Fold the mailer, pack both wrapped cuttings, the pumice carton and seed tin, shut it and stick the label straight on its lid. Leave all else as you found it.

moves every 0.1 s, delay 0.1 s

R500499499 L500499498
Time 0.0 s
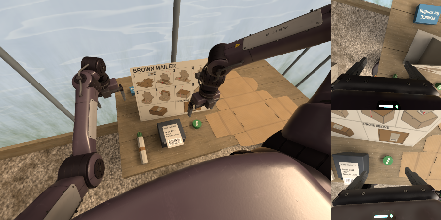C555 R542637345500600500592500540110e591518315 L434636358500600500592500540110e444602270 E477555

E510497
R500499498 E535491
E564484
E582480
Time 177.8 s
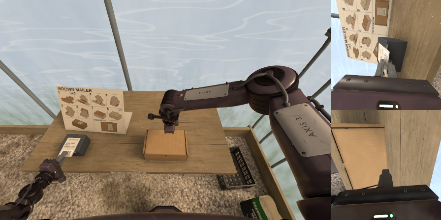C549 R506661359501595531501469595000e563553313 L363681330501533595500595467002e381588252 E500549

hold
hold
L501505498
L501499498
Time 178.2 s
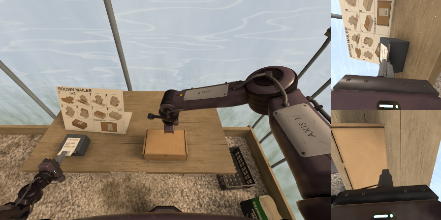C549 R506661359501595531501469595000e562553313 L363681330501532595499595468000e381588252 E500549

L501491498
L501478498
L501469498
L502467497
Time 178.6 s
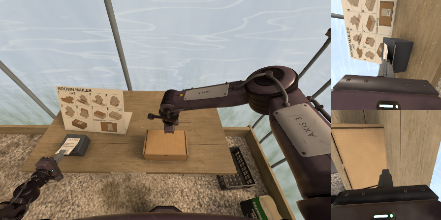C550 R506661358501595531501469595000e563553313 L363671329501534594500594466000e376578249 E500549

L506470498
L528480500501500500500
L551490502502500500500
L561494503503500500500e502504507
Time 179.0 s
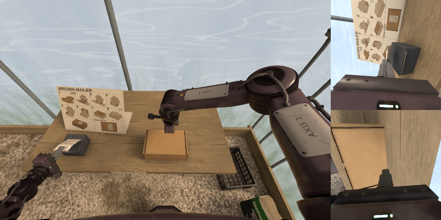C549 R506661359501595531501469595000e563553313 L375664330501533594500594467000e373570246 E500549

L563495502
L563496502503501500500
L562497501503501500500
L561497502503500500500
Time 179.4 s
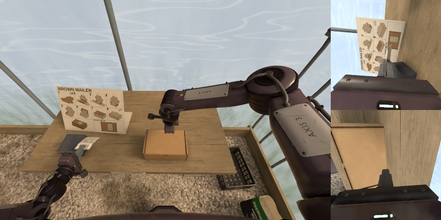C549 R506661359501595531501469595000e563553313 L402663331501529596500596471000e375575250 E500549

L562498502503500500500e515527518
L563499502503501500500
L563499503503501500500e521535510
L563500502502500500500e523539498
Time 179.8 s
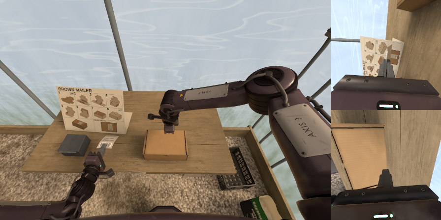C550 R506661358501595531501469595000e563553313 L433663333502525597499597475000e383589256 E500549

L562499501503500500500e527542491
L561499501e532543486
L562499501503500500500e537542482
L562500502503500500500e543540483
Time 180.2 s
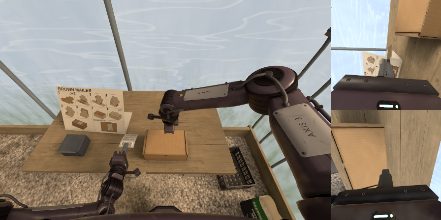C549 R506661359501595531501469595000e563553313 L457663334502522598500598478000e397608250 E500549

L562501502503501500500e547536487
L562502502e551530493
L562503502502500500500e555526494
L561505502503500500500e559521494
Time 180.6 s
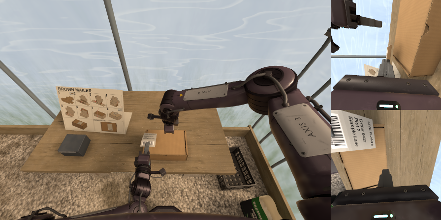C549 R505661359501595531501469595000e562553313 L484664336502518598499598482000e419622246 E500549

L559506501
L546504500502501500500
L530502500503501499500
L513501500
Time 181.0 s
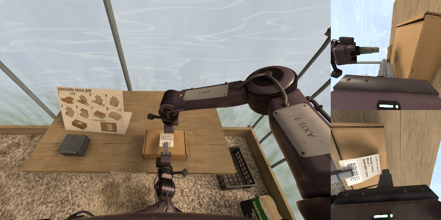C549 R505661359501595531501469595000e561553313 L504666336502514599500599486000e439627245 E500549

L503500500
hold
hold
hold
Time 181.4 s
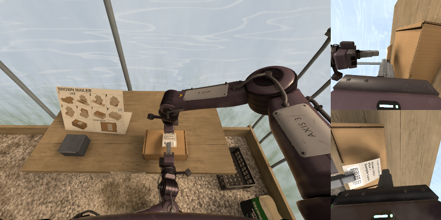C549 R505661359501595531501469595000e562553313 L505666337503514599500599486000e441627245 E500549

hold
R501502497 L499504502500498500500
R502507495 L498510505500497500500
R502515495 L499515503500498500500
R501523498 L500517499
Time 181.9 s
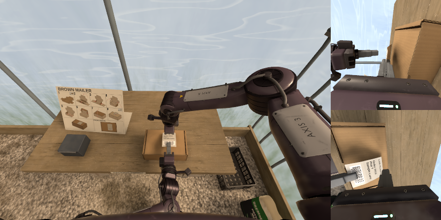C549 R506665357501595531501469595000e562556313 L505671338500514599500599486000e445627246 E500549

R500527499 L500516497
R500526499 L499513497
R500522499e490514499 L500507498
R500516499 L500502498
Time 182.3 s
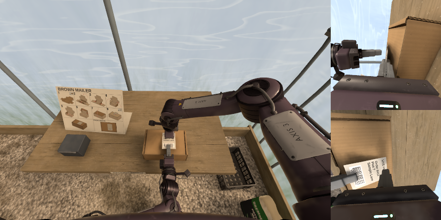C549 R506675357501595530501470595000e558563312 L505676338500514599500599486000e448627245 E500549

R499510499
R500506498e500510498 L499499499500500500510
R500504498 L500498499
R500504499500501500500 L500497499
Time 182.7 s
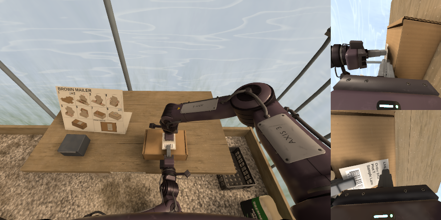C549 R506679358501595531501469595000e558566312 L505677338500514599500599486000e448627245 E500549

L500497498
L500498496
L499499487
L499499477
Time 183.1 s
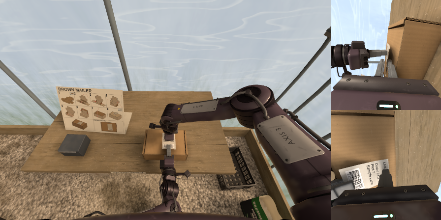C549 R506679358501595531502469595000e558566312 L505676335500514599500599486010e447627244 E500549

L499501469
R500503497 L499504468e503501474
R500503491498500500500 L499513481e512500477
R500503483496500500500 L500521496e519499490
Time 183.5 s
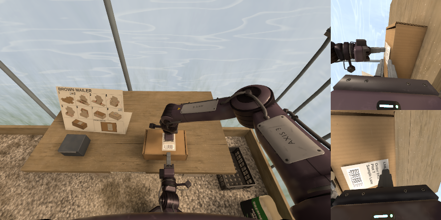C549 R506679358501595531502469595000e558566312 L505677324500514599500599486010e448627235 E500549

R500504475495500500500 L500517505e517499499
R500504470494500500500 L500508507e510499502
R500504466492499500500 L499508507e505500503
R500504467492500500500 Le503501503
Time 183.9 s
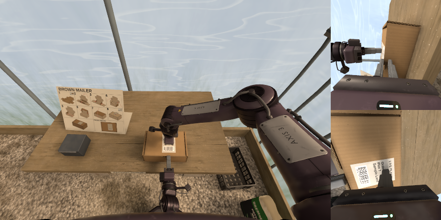C549 R506680347501597523501477597000e561566314 L505682326500511599501599489011e453627235 E500549

R500503469493500500500
R499503470493500500500
R499502479495500500500
R500500489 L499507502
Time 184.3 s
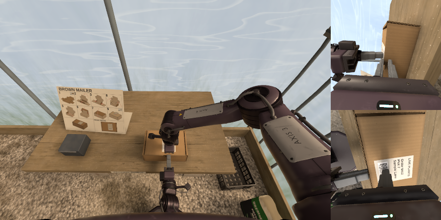C549 R505680336500599516502484599000e563567313 L505682326500511599501599489011e453627235 E500549

R500493496498500500500 L499506497
R502482500498500500540 L496504491496500501538
R511466501499500500540 L484498480493500501500
R522455499500500500540e529469499 L470489472490500500500
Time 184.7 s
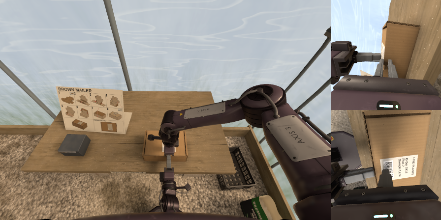C549 R506675334500599513502487599000e567562312 L503682322500515599500599485010e447627230 E500549

R536461499501500500540e538468495 L461481476489500500500
R550476501500500500533 L455481485489501500500
R558488504 L453482495490501500500e441483497
R560493507 L454482501490501500500
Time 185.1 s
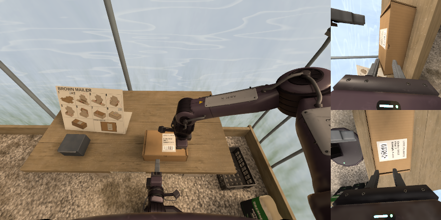C549 R528659336500599514502486599050e587550308 L483673315501533594500594467050e420622225 E500549

R560497507 L454482502490500500500
R558497505e543501472 L454483500490500500500
R545497502e533505476 L464487499490501500500
R530498500e519503485 L476491499490501500500
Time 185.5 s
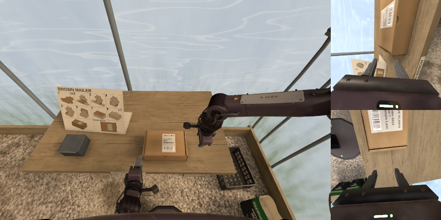C549 R550659338500599513502487599050e605549295 L465667315501546589499589454050e398610224 E500549

R515499501e507500494 L488495499494500500500
L496499500
hold
hold
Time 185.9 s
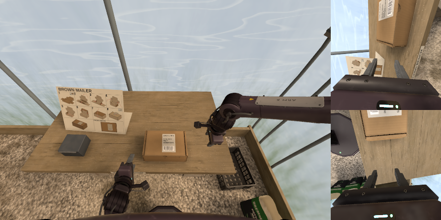C549 R556659338500599513502487599050e608550294 L461666315502553585499585447050e395607225 E500549

L500499499500500500500
R500499498
hold
L500500499
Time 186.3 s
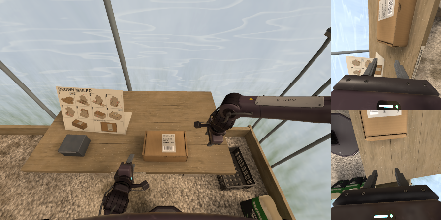C549 R556659338500599513502487599050e608550294 L461666315502553585499585447050e395607225 E500549

hold
hold
hold
hold
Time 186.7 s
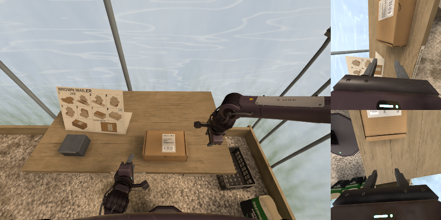C549 R556659338500599513502487599050e608550294 L461666315502553585499585447050e395607225 E500549

hold
hold
hold
hold
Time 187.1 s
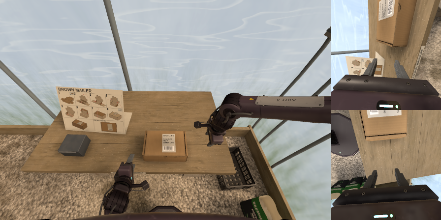C549 R556659338500599513502487599050e608550294 L461666315502553585499585447050e395607225 E500549

done
